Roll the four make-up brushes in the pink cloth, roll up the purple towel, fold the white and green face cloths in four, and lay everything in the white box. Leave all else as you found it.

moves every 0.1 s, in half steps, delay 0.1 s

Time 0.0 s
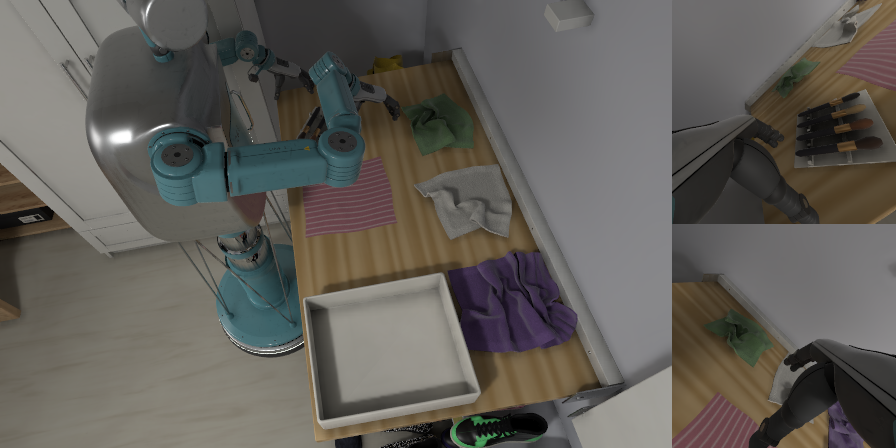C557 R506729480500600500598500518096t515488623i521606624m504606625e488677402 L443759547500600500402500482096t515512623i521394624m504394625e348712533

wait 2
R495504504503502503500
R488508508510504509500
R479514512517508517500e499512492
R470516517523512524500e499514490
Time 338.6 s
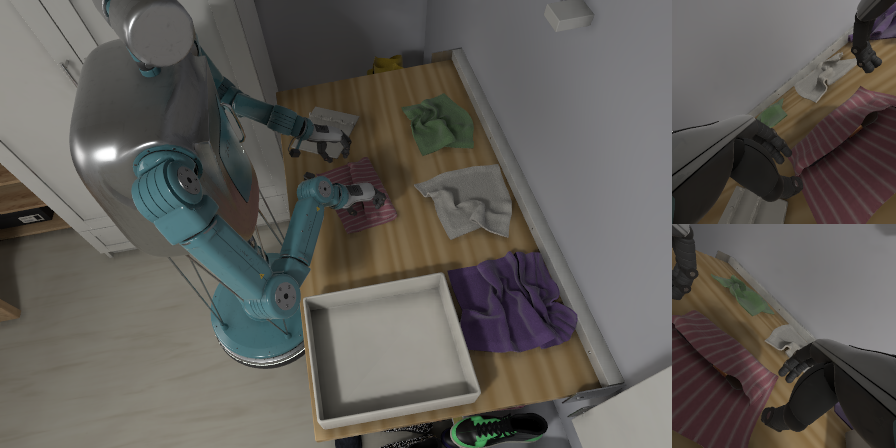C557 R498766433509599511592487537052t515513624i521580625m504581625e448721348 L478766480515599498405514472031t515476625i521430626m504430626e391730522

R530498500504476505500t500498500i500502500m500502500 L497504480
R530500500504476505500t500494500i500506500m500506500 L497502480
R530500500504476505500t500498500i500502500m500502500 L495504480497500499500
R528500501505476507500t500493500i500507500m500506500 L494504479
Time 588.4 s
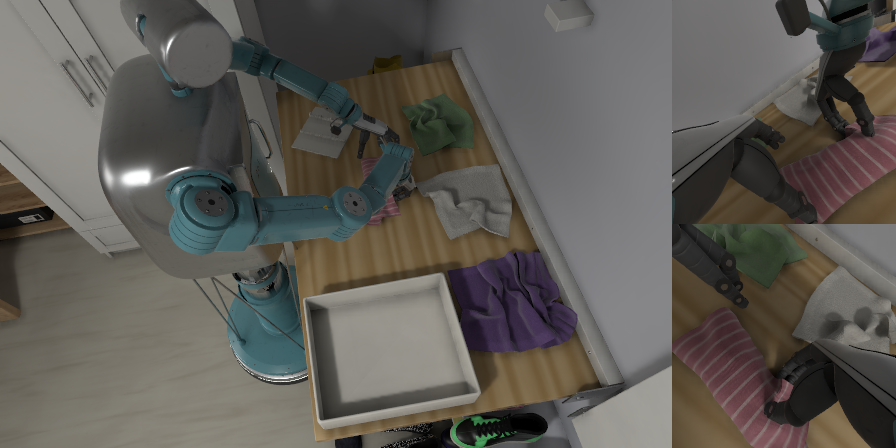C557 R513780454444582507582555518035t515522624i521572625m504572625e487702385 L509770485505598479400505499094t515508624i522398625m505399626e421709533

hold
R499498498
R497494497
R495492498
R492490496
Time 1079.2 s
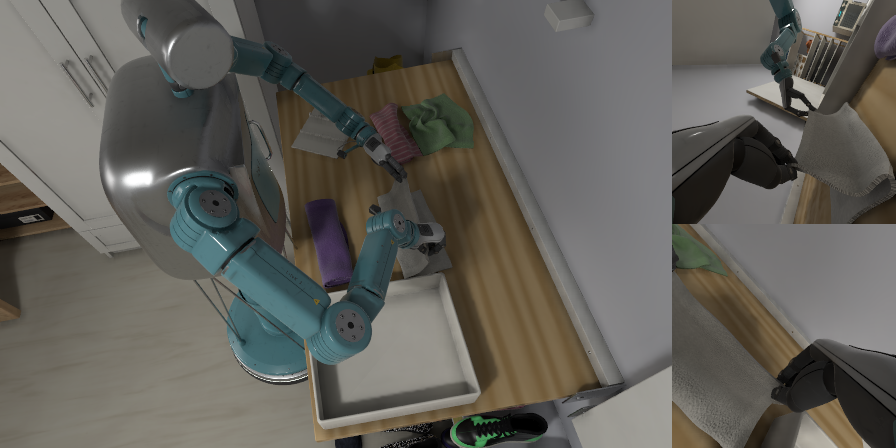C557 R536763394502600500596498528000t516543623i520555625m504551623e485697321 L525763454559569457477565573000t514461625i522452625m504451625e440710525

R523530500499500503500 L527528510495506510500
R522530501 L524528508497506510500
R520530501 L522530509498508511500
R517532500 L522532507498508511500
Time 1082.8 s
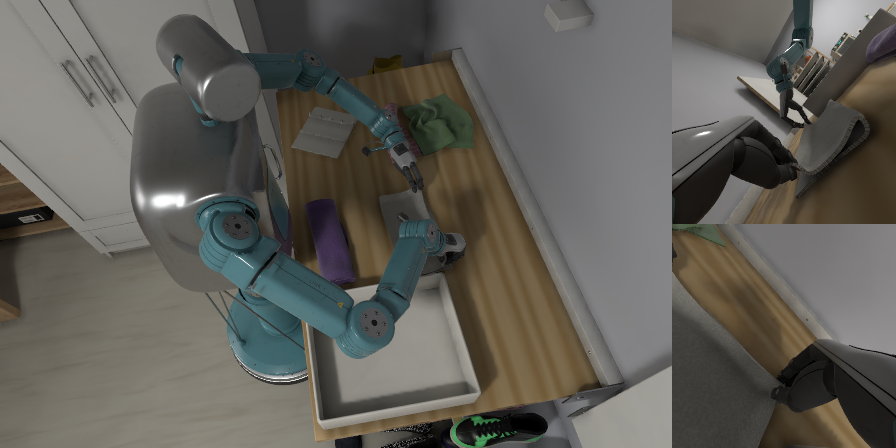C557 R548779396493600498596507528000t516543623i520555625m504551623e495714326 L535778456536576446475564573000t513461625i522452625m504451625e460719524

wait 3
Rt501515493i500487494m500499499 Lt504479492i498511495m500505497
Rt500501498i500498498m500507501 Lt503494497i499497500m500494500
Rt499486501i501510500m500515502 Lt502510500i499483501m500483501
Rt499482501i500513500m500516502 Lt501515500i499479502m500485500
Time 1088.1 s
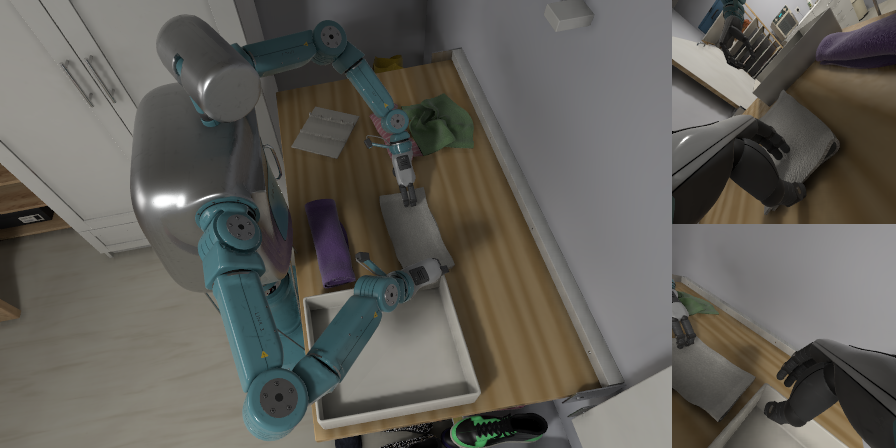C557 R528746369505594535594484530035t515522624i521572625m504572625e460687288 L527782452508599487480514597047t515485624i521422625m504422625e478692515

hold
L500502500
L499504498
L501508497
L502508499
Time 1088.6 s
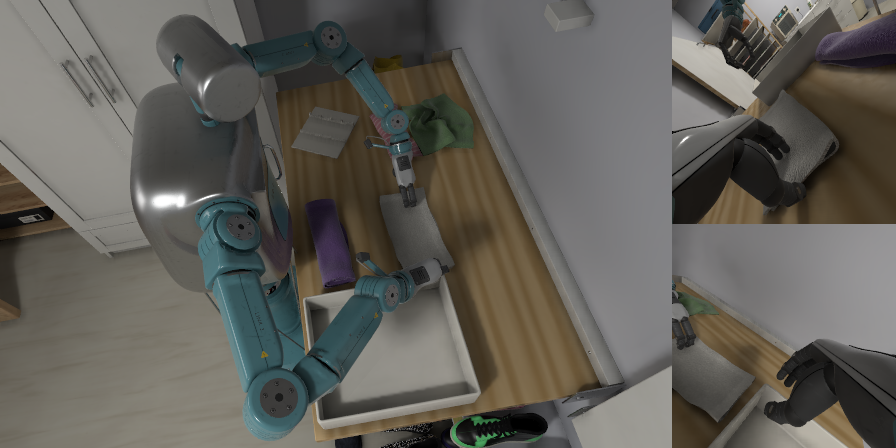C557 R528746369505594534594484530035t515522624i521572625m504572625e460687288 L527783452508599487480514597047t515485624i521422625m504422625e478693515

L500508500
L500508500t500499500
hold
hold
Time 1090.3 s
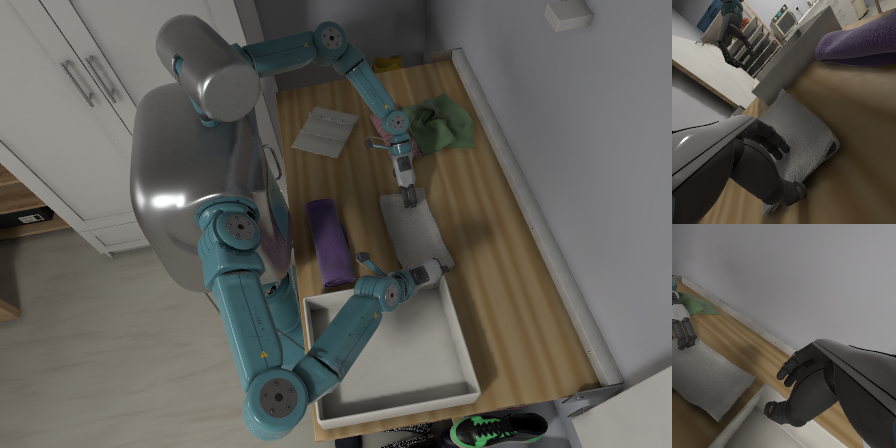C557 R528746369506594534594484530035t515522624i521572625m504572625e460687288 L527783451508599488480514597046t515484625i521423625m504423625e478693515

L501504496496500499500t501479496i499513498m500507499
L501502496496500499500t501482496i499512498m500507499
L499502496496500499500t501489498m500506499
L501504496496500499500t500496499i500505499m500505499
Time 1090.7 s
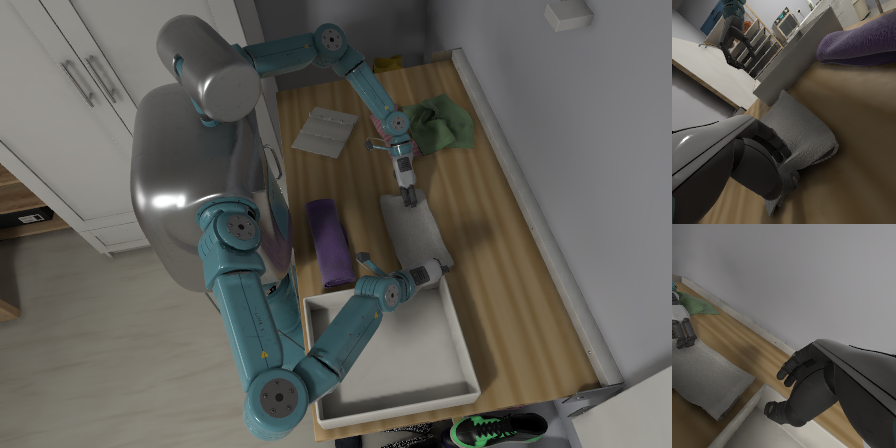C557 R528746369505594534594484530035t515522624i521572625m504572625e460687288 L527783450508599485480516597016t516464621i520435624m504430624e478695515

L501504497496500499500t500501501i501502500m500503500
L501506496497500499500t499502501
L501504496497500499500t499503502i500500501
L501504496497500499500t500500501i500501500m500502500
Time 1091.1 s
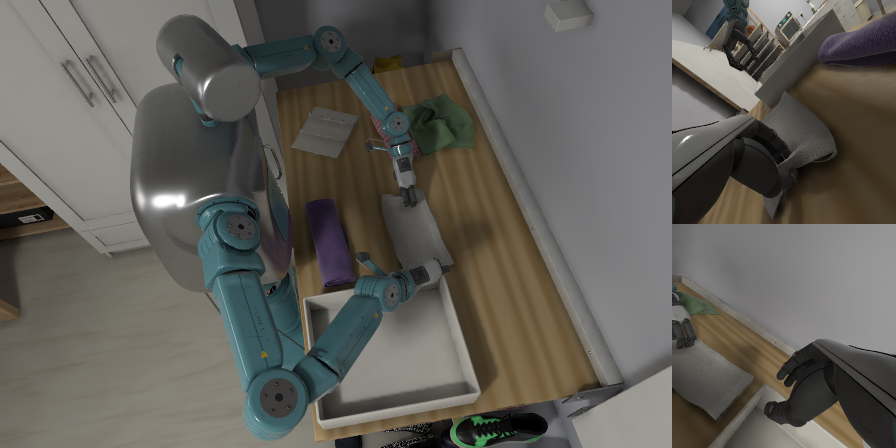C557 R528746369506594534594484530035t515522624i521572625m504572625e460687288 L527783450509598483480519596015t516465622i521436624m504434624e477697516

L501504497497500499500t500500501
L501506497497500499500t500500501
Lt500502501i500500501m500501501
Li500499501m500500501
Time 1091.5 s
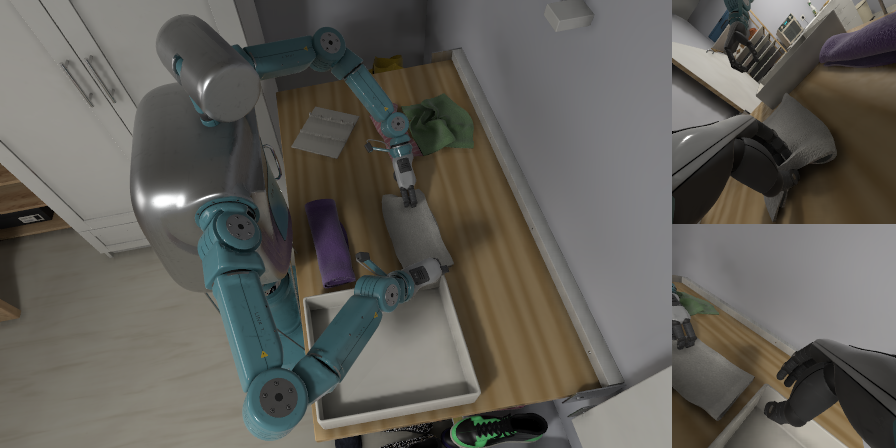C557 R528746369506594534594484530035t515522624i521572625m504572625e460687288 L528783449510598481480521596016t516467623i521436625m504435625e477697516

L499506498
Lm500501500
L500506500t499502500
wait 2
L500504500t500499500i500502500m500501500
L501504497t500493499i500505499m500503499
L501502497t501488497i500509498m500505499
Lt501488496m500505498
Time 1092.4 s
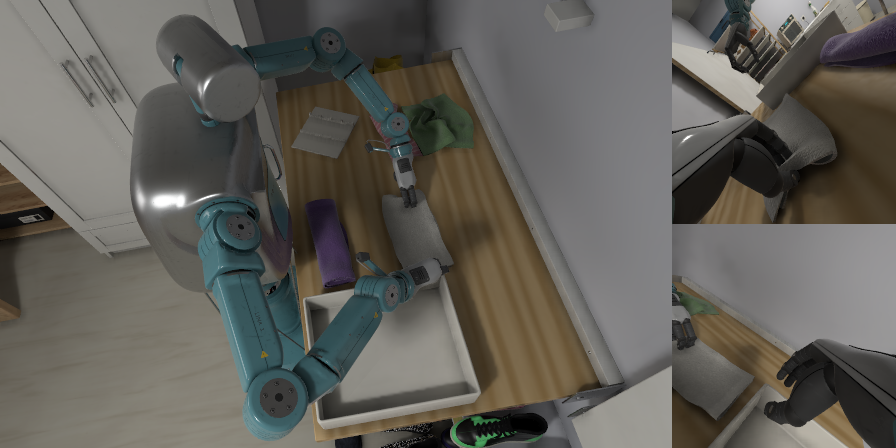C557 R528746369505594534594484530035t515522624i521572625m504572625e460687288 L528783448510598481480521596012t516465623i521438625m504437625e477698516

Lt501489497i500508498
L500504500t501490497m500504499
hold
L498504501i499508497
Lt502490497m500504499
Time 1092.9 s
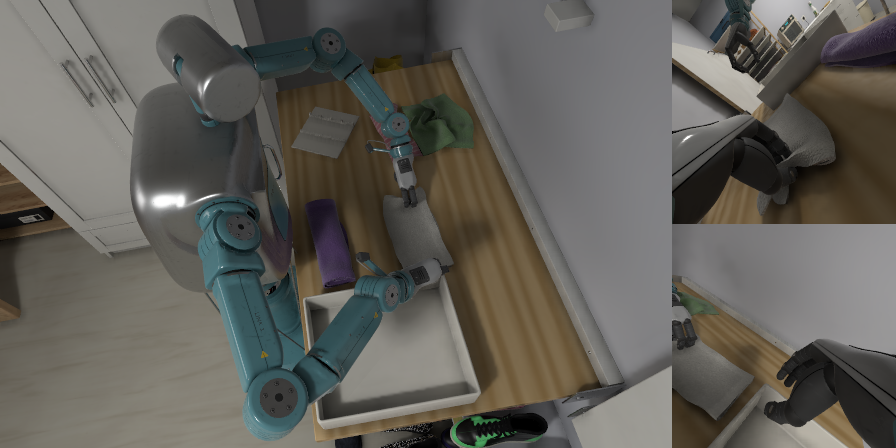C557 R528746369505594534594484530035t515522624i521572625m504572625e460687288 L528783448510598480480521596007t515462623i521440625m504440625e477698516

hold
hold
Li500508498
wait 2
Lm501504499
L500498500t502489496i499509497
L498492501
L499486498
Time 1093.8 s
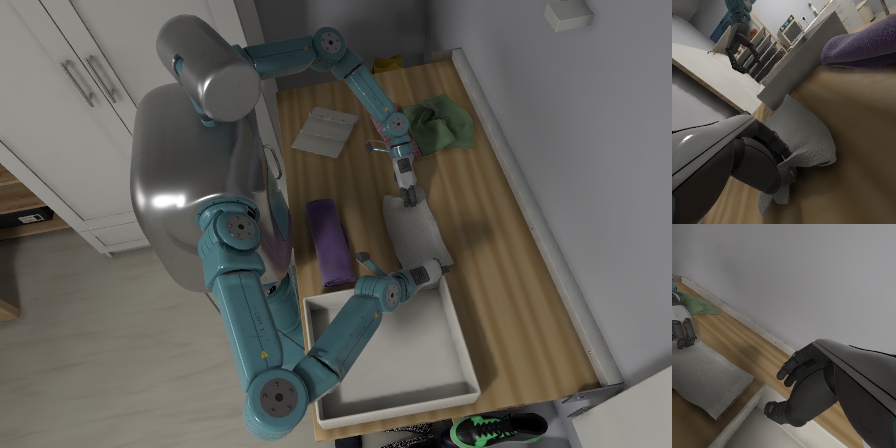C557 R528746369505594534594484530035t515522624i521572625m504572625e460687288 L527782448510598481480521596007t515462623i521441625m505440625e477697516

L501478496m500504498
L500480494
L499490496
L500496500
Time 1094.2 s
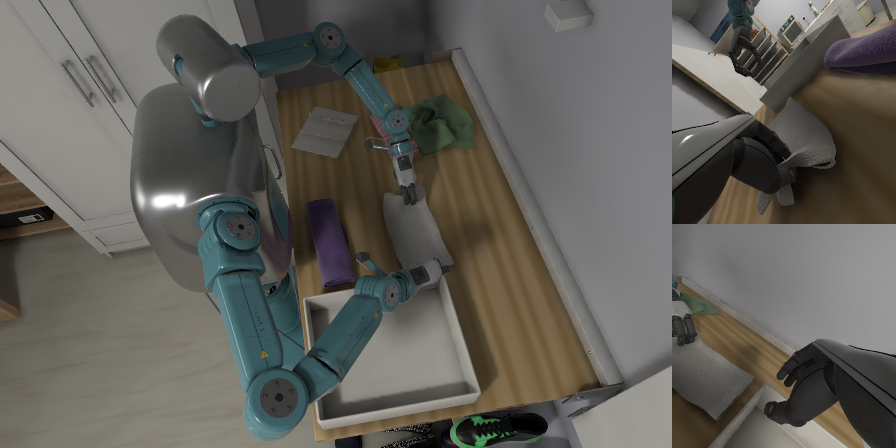C557 R528746369505594534594484530035t515522624i521572625m504572625e460687288 L527779447510598481480521596006t515462623i521441625m504440625e477694516

hold
hold
hold
L501496496498500501500
L503492490496502499500
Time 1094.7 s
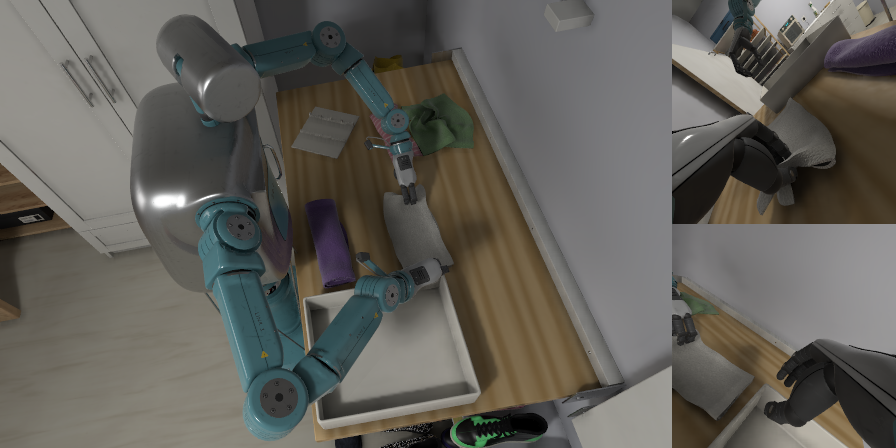C557 R528746369505594534594484530035t515522624i521572625m504572625e460687288 L528778447510598480480521596006t515462623i521441625m504440625e477693516

L503486486496502499500
L504480482496500499500
L505476479
L505478479500500500500
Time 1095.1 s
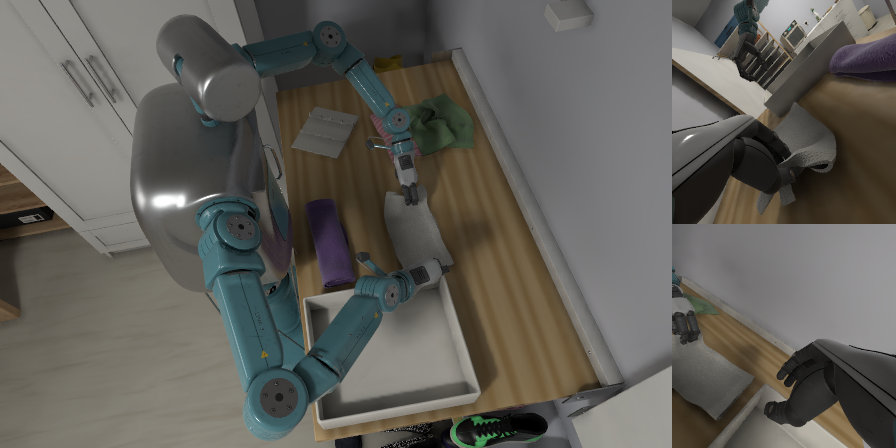C557 R528746369505594534594484530035t515522624i521572625m504572625e460687288 L529774443510597478481524595006t515462623i521441625m504440625e478692516

L505478477
L505478477504500501500
L505478477507500502500
L505478477507500502500
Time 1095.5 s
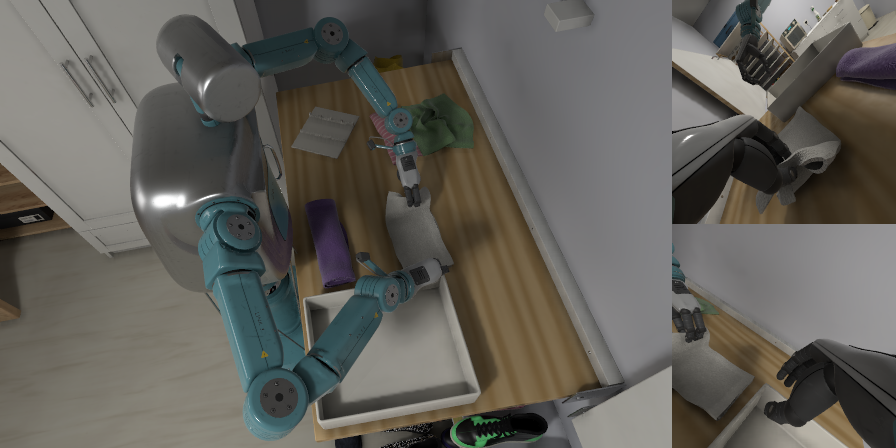C557 R528746369505594534594484530035t515522624i521572625m504572625e460687288 L529770439509598480481521596006t515462623i521441625m504440625e481687512

L504480475507500502500
L506482475507500502500
L505486473509500501500
L505488473509500501500
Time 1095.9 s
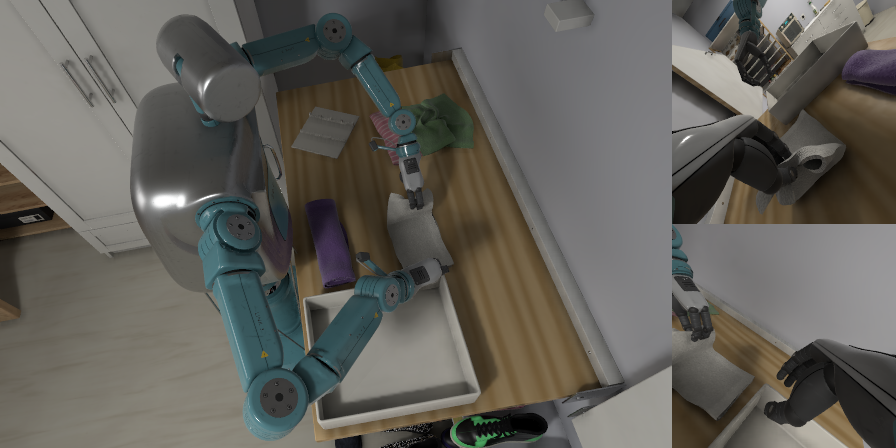C557 R528746369505594534594484530035t515522624i521572625m504572625e460687288 L530766434508599486480516597006t515462623i521441625m504440625e484681505

L507488472511498500500
L507488472513498502500
L506488468515498501500
L506490468515500501500e509474448
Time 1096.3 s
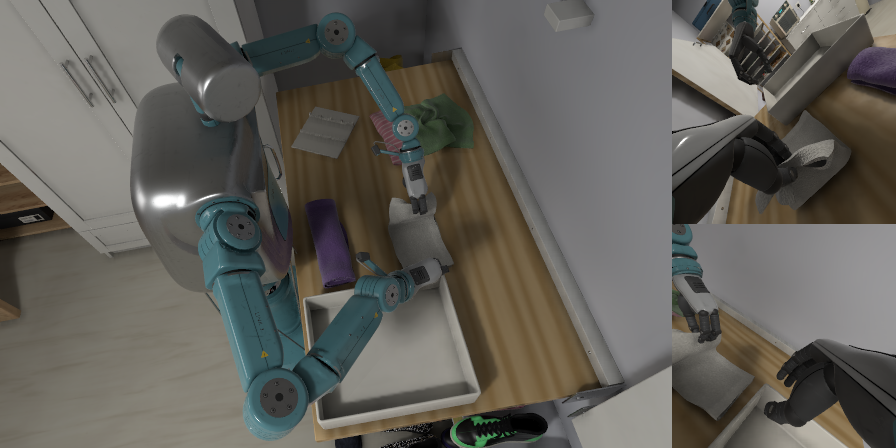C557 R528746369505594534594484530035t515522624i521572625m504572625e460687288 L532764428507600495479507598006t515462623i521441624m504440624e487673495

L505494473513500500500
L504496482509500501500
L503498490
hold
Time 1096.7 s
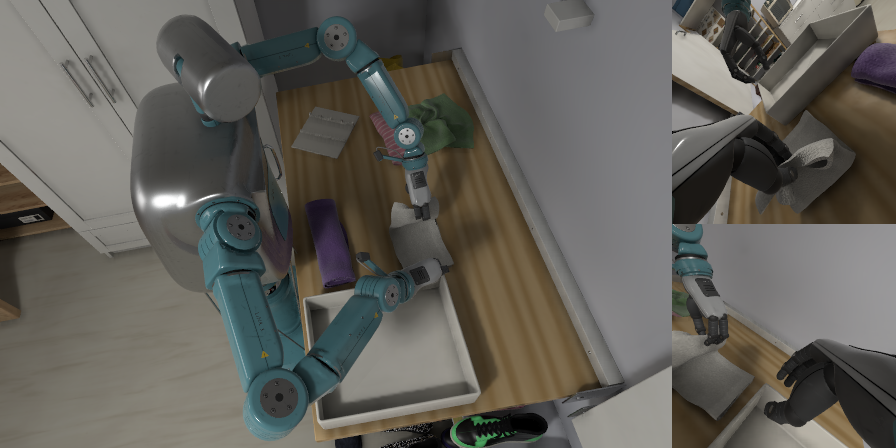C557 R528746369505594534594484530035t515522624i521572625m504572625e460687288 L533763424507600501480500598006t515463623i521441624m504441624e488671488

L500500500
hold
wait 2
Le500506506
Le498510513
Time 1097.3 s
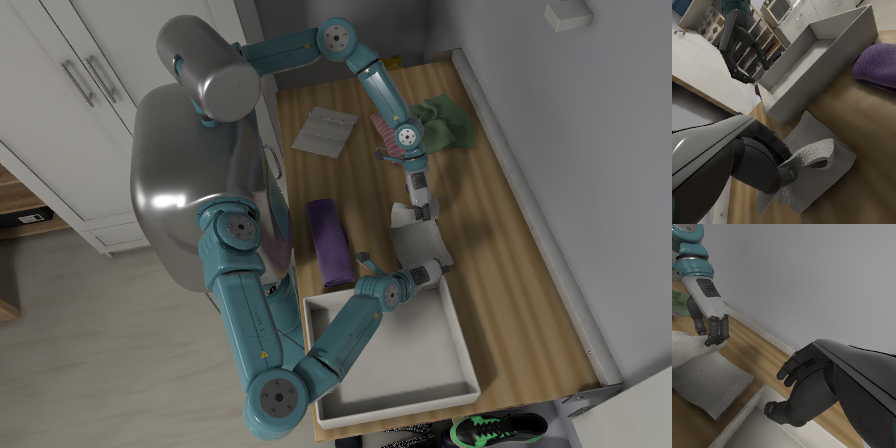C557 R528746369505594534594484530035t515522624i521572625m504572625e460687288 L533763424507600501480500598006t515463623i521441624m504441624e488671488

Le499518520
Le498524524
Le497528527
R500500500 L499500498e496530525
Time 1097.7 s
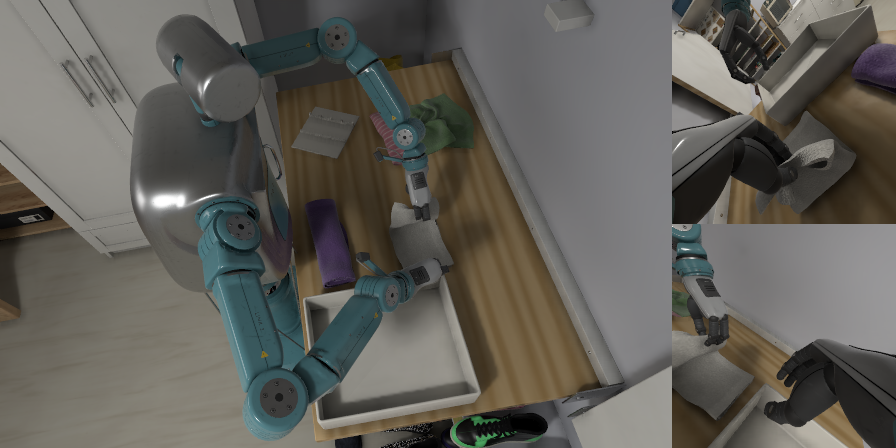C557 R528746369505594534594484530035t515522624i521572625m504572625e460687288 L533763424507600501480500598006t515463623i521441624m504441624e488676493

Le496536525
Le494540525
Le492544526
Le491548522
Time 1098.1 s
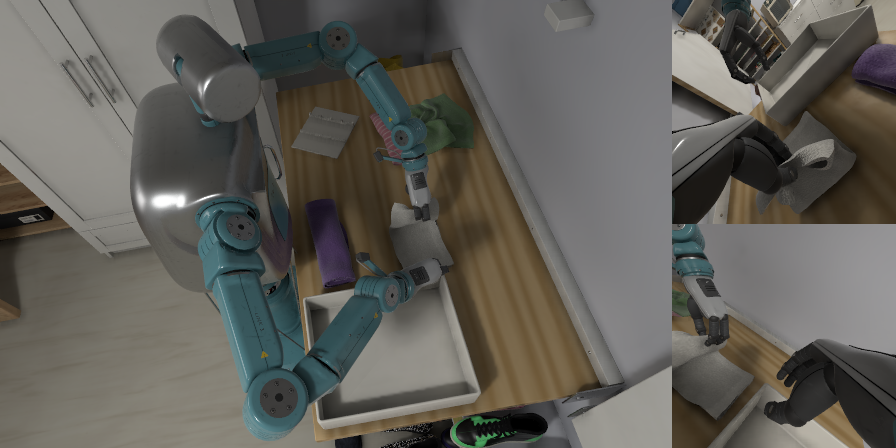C557 R528746369505594534594484530035t515522624i521572625m504572625e460687288 L532763424506600501479500598006t515463623i521441624m504441624e486684498

Le488554521
Le487558517
Le486560514
Le484562508
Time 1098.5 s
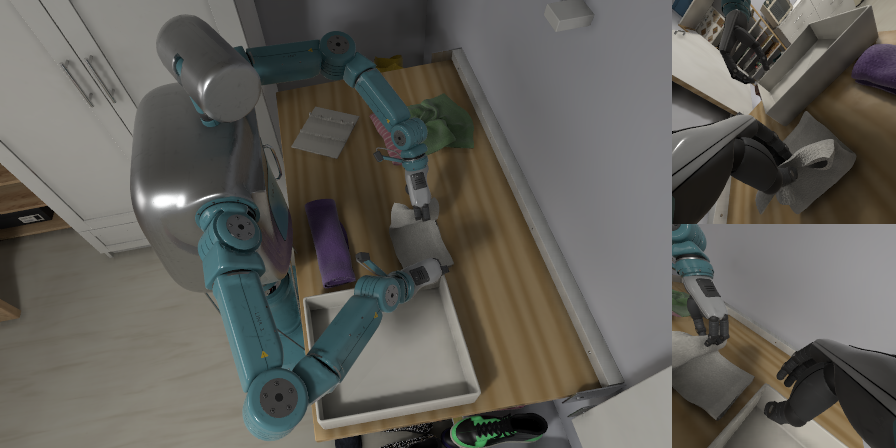C557 R528746369505594534594484530035t515522624i521572625m504572625e460687288 L532763424506600501479500598006t515463623i521441624m504441624e484696501

Le482564502
Le480564497
L502500499502500499500e483552489
L502500493504498501500e494526483
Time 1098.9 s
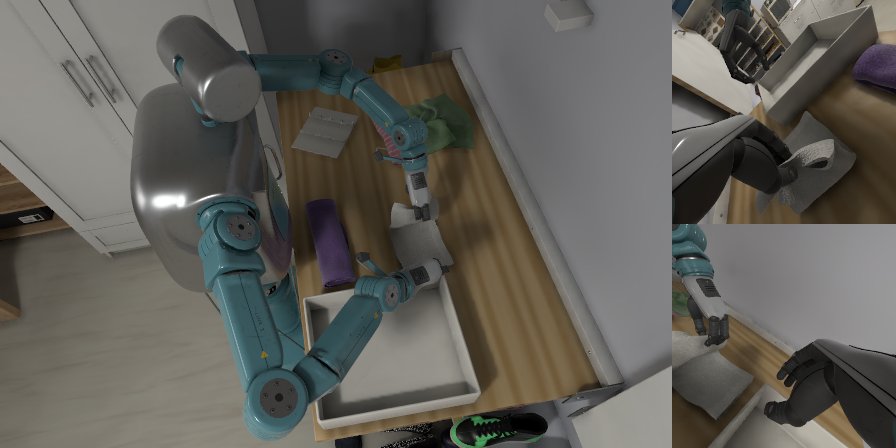C557 R528746369506594534594484530035t515522624i521572625m504572625e460687288 L532763424506600501480500598006t515463623i521441624m504441624e480709501

L503502484508498499500
L504504475511498500500
L504504471515498501500
L504504471515498501500
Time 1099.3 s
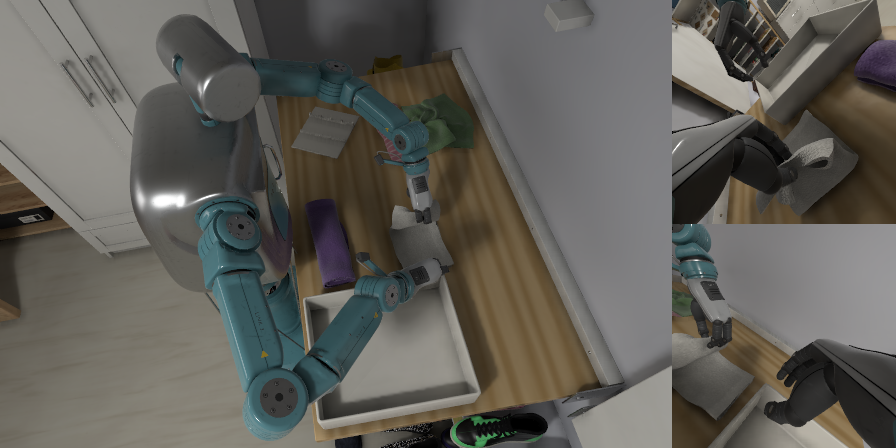C557 R528746369505594534594484530035t515522624i521572625m504572625e460687288 L533764421506600507478494597006t515463623i521442624m504441624e482708494

L506506470515498501500
L505508473515498501500
L505510473517500500500
L506512475517500500500
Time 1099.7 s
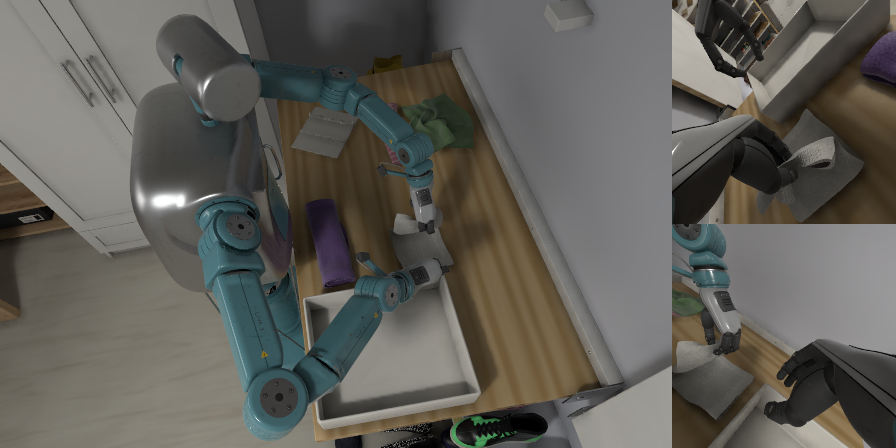C557 R528746369505594534594484530035t515522624i521572625m504572625e460687288 L534765415505598519477483596006t515463623i521442624m504441624e485705484

L506514475517498500500
L504516475517498500500
L505518477516498498500
L505518479516498498500
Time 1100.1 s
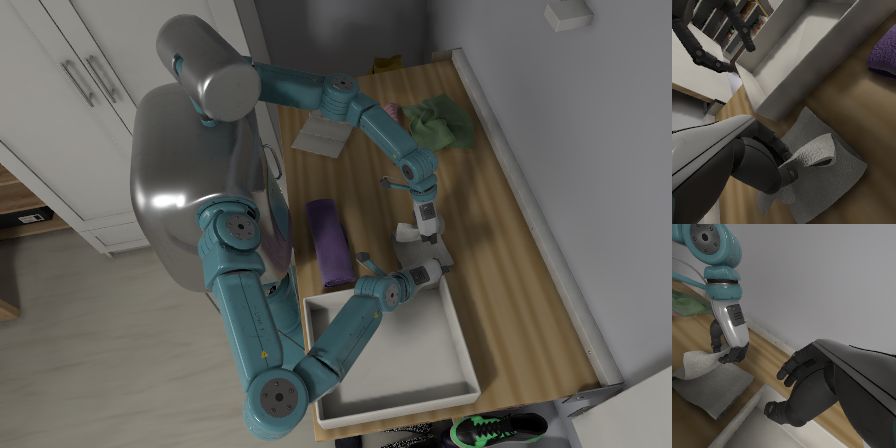C557 R528746369505594534594484530035t515522624i521572625m504572625e460687288 L535769410504595532476470592006t515463623i521442624m504441624e485704472

L503520480515498499500
L504522482515498499500
L503522486513498500500
L502518489509500501500
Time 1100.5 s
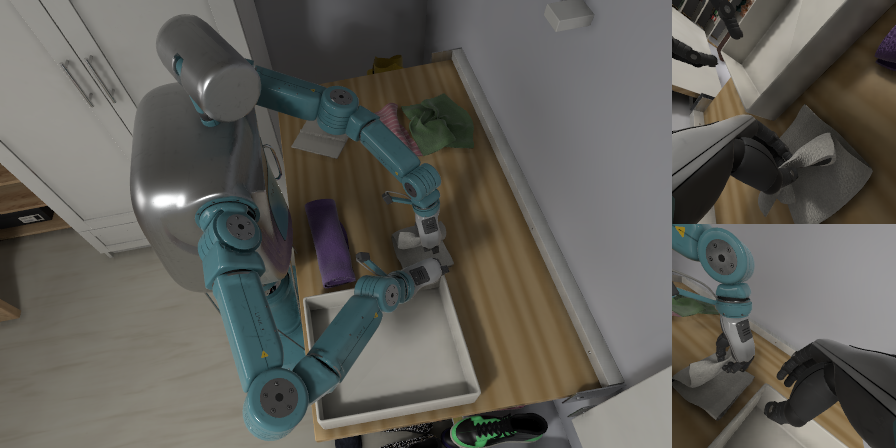C557 R528746369505594534594484530035t515522624i521572625m504572625e460687288 L536773407504591542475460588006t515463623i521442624m504441624e483704459

L501512491506500500500
L501506496
hold
hold
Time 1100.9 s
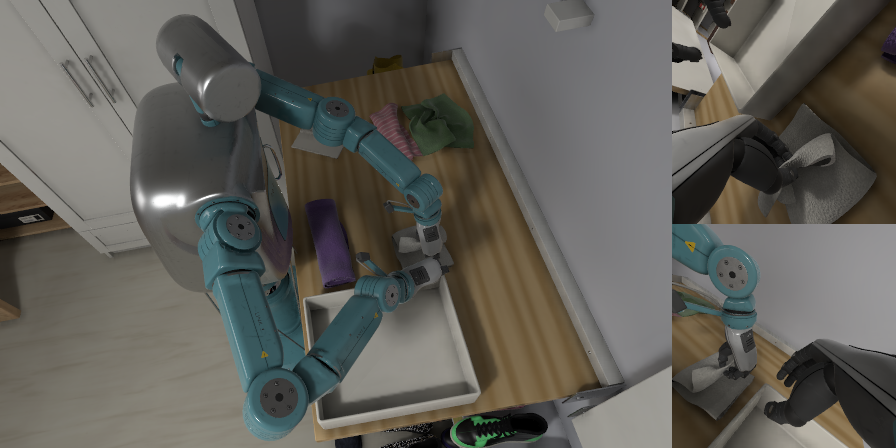C557 R528746369505594534594484530035t515522624i521572625m504572625e460687288 L536774406504590544475458587006t515463623i521442624m504441624e482704454

hold
L501502496493500498500
L503502490487500498500
L505502490484500497500
L505500490484500497500
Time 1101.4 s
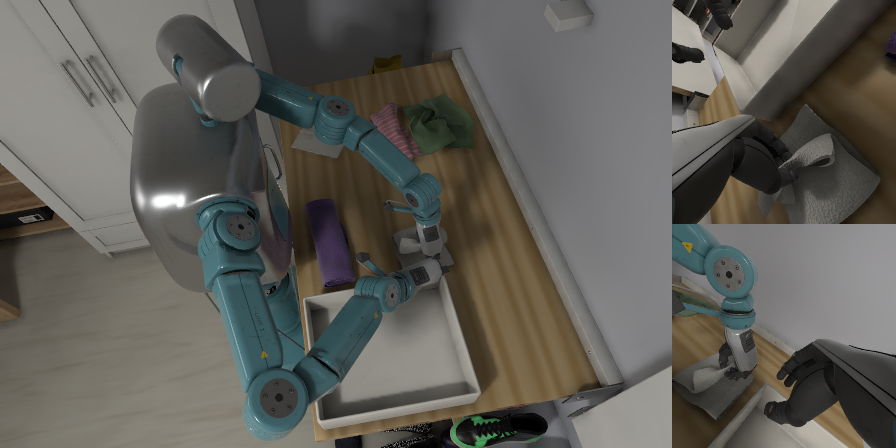C557 R528746369505594534594484530035t515522624i521572625m504572625e460687288 L537775405505592539475464590006t515463623i521442624m504441624e482705458

L502500493489500498500
hold
hold
hold
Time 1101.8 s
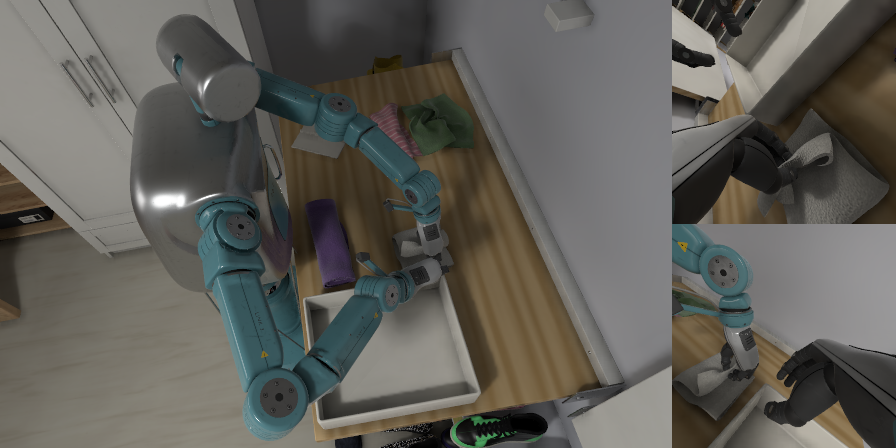C557 R528746369505594534594484530035t515522624i521572625m504572625e460687288 L537775403506594533474470592006t515463623i521442624m504441624e483706460

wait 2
Lt501491497i500505498m500502499
Lt501501500i500497500m500495501
Lt500513501i500487501m500488501
Lt500518501i500485501m500486501
Lt500517501i500487501m500489501
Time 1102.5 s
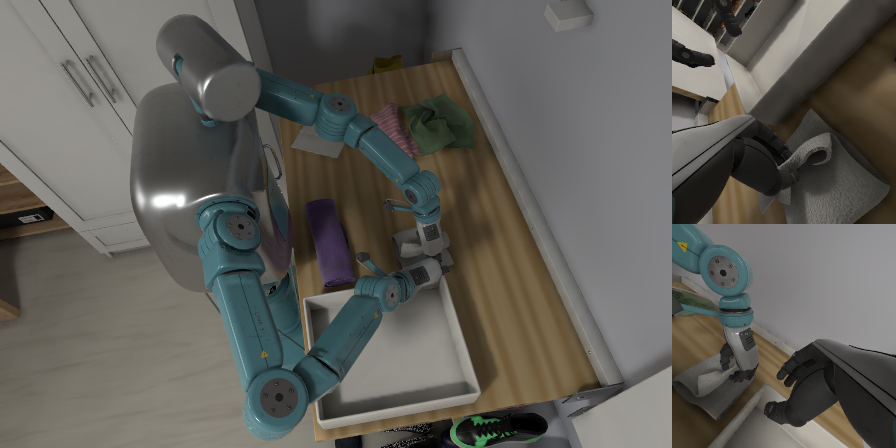C557 R528746369505594534594484530035t515522624i521572625m504572625e460687288 L537775403506594533474470592026t515473624i521431625m504431625e483706460

Lt500509500i500494500m500495500
Lt500503500
hold
hold
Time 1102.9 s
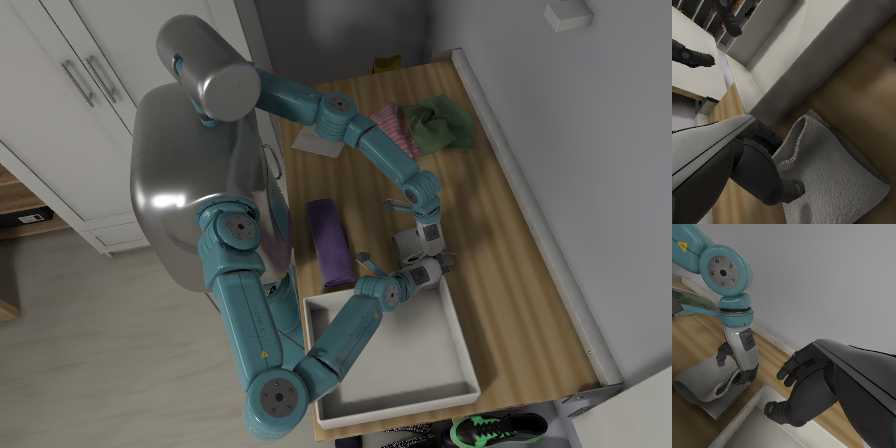C557 R528746369505594534594484530035t515522624i521572625m504572625e460687288 L537775403506594533474470592041t515481624i521425625m504426625e483706460

hold
hold
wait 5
L501500496495500498500t500501500i500499500m500499500
L501500491486502497500t500502500i500498500m500497500
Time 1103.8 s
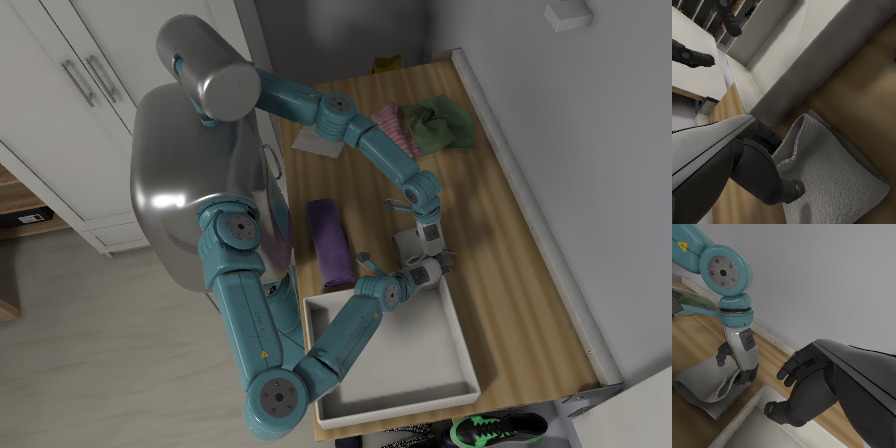C557 R528746369505594534594484530035t515522624i521572625m504572625e460687288 L537775403506595532474471592041t515481624i521425625m504426625e483706461

L502496487477504495500
L502492487473504495500
L502480487470504494500t500501500
L500466489468504492500
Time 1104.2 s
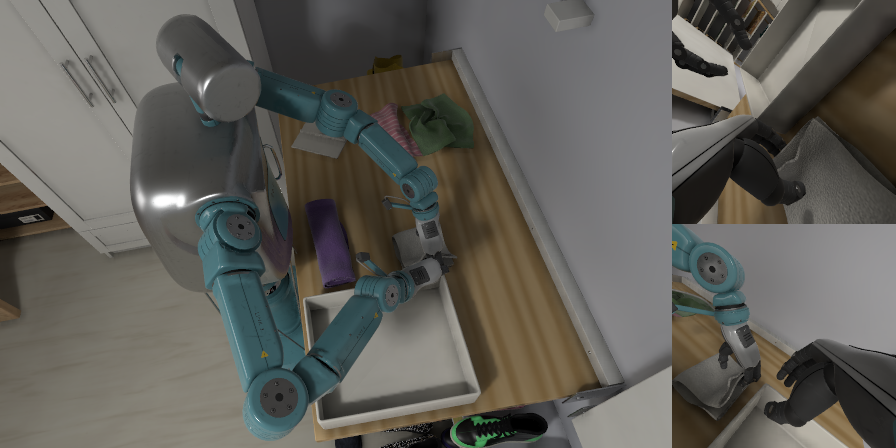C557 R528746369505594534594484530035t515522624i521572625m504572625e460687288 L538773399511598514476489596045t515483624i521423625m504423625e483709469

L497448497470504494500
L494438506473502495500
L490436520477496495500
L488444532482492496500
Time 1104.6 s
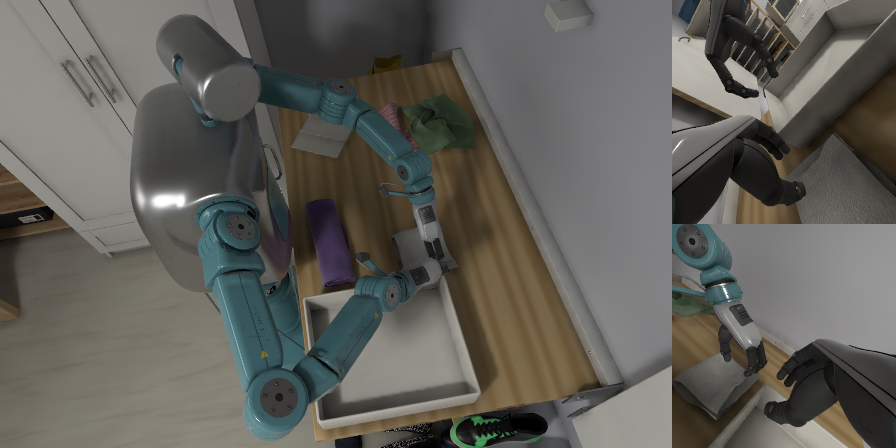C557 R528746369505594535594484530035t515522624i521572625m504572625e460687288 L537761400516599494476509597045t515483624i521423625m504423625e483710483

L488458543486486497500
L488470551489482498500
L487480558491478499500e474522569
L486482562491474499500m500501500e450568550
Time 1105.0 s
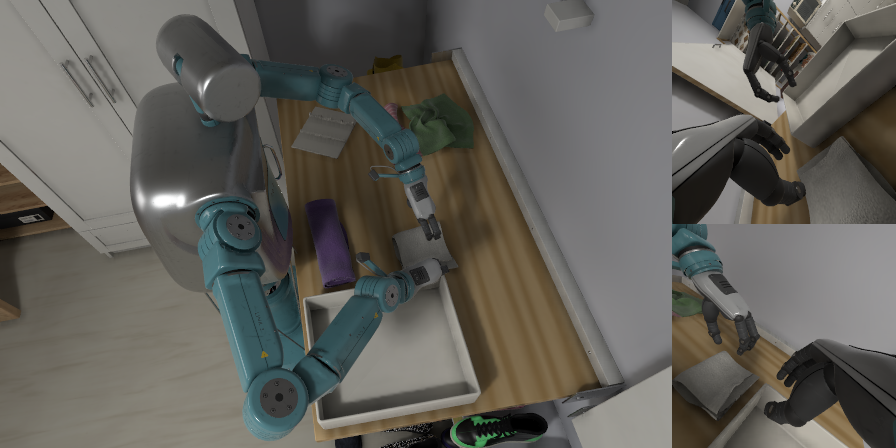C557 R528746369505594535594484530035t515522624i521572625m504572625e460687288 L534754410519597488465518592045t515483624i521423625m504423625e479712498

L486486569491470499500e425610523
L488488574494468500500t500499500m499500500e413614501
L489492576496466499500m500501500e417596487
L490494572496466501500e425578480
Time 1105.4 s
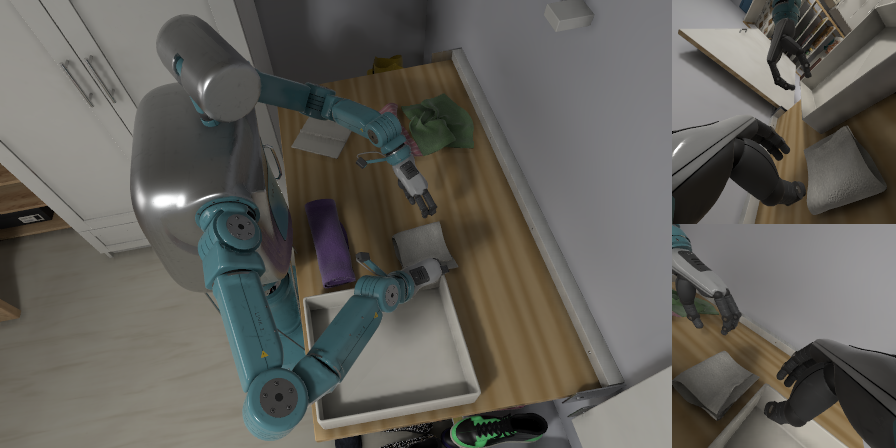C557 R528746369506594534594484530035t515522624i521572625m504572625e460687288 L531751426523596487443524579044t515483624i521423625m504424625e463733501

L490498567496468501500i500501500e436564474
L493498562496470501500i501500500e443552472
L494498561497470503500i500501500e451540471
L496496561497470503500i501500500e457532469
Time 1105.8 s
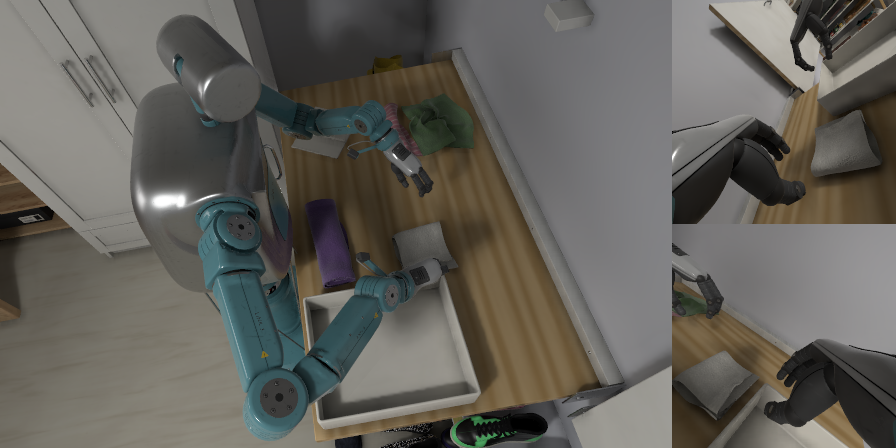C557 R528746369506594534594484530035t515522624i521572625m504572625e460687288 L530750440524596489427525563043t515483624i521424625m504424625e451744496

L499498562497468503500t500496500i500503500m500501500e463528467
L501498561494468502500t500498500i500502500e466524465
L503498561494468502500t500496500i500502500m500501500e471520466
L504498558495470504500t500501500e477516466
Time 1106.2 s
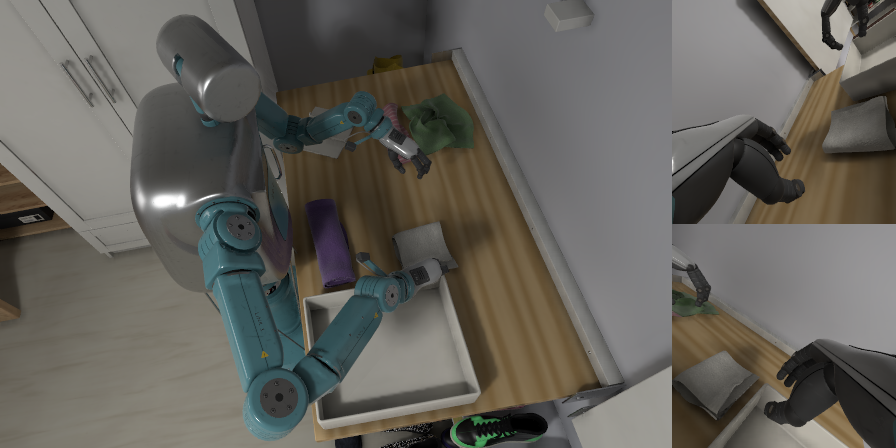C557 R528746369505594534594484530035t515522624i521572625m504572625e460687288 L530749453525596491414526544039t515480624i521426625m504425625e443750489

L502500548495474504500t500501500e485510469
L502500535496480501500t500501500e489506476
L502500518e495504487
L502500506500496500500
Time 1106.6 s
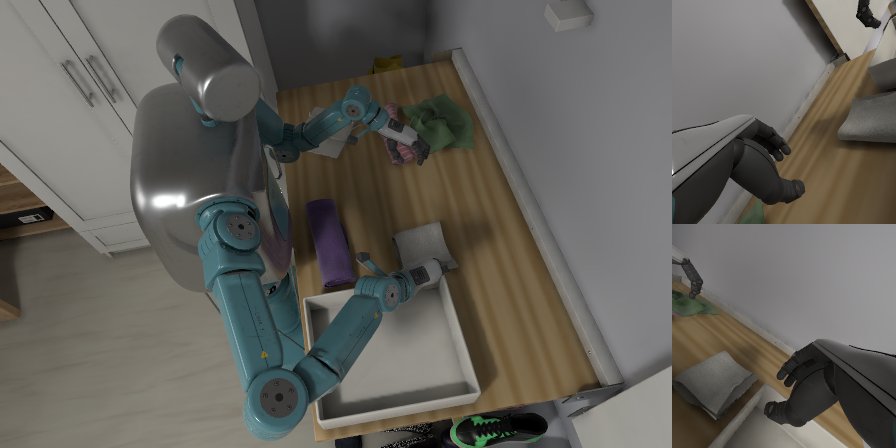C557 R528746369505594534594484530035t515522624i521572625m504572625e460687288 L530749459525597491409526533040t515481624i521426625m504425625e441751484

hold
L500500500
hold
L499500498500502500500
L502498495499504498500
L505496490499508496500
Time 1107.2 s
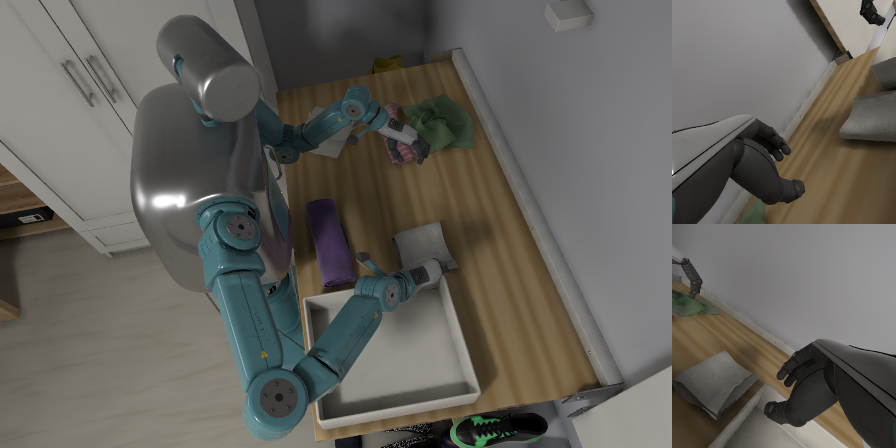C557 R528746369505594534594484530035t515522624i521572625m504572625e460687288 L530749459524597491409526533040t515481624i521426625m504425625e441751484

L507492483497512492500
L508486476498518488500
L511482471496524482500
L512478464493528479500
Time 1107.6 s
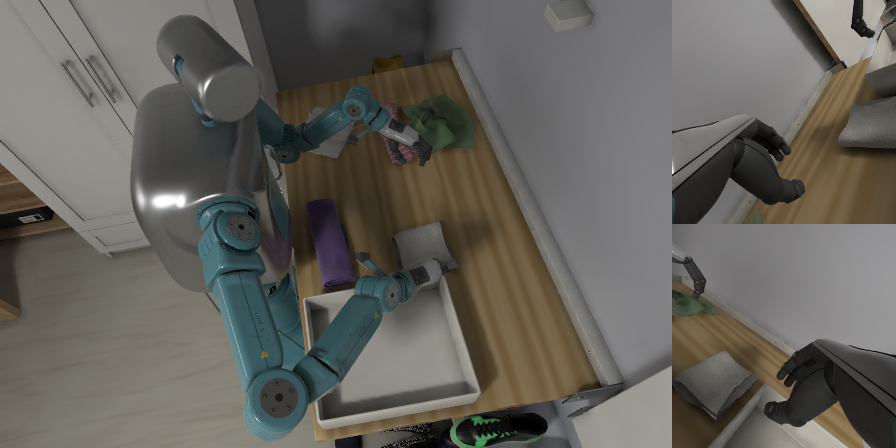C557 R528746369505594534594484530035t515522624i521572625m504572625e460687288 L532747454531594486417534544040t515481624i521426625m504425625e442751485

L513472459489530476500e506494517
L514464457488530472500e507494519
L512458457487530469500e507494519
L512450457483530466500e507494519
